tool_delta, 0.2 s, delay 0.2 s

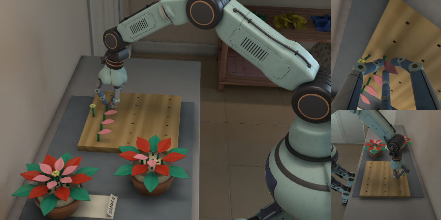R -175 895 1282, -16 99 1, 99 16 -4, 22, tips 0 -15 148, 19 11 147, -18 10 146. Base. Camera 976, 1 59 81, 100 -2 0

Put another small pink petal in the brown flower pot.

R500499495500500500485t500500500i495500499m504500499 B500500500
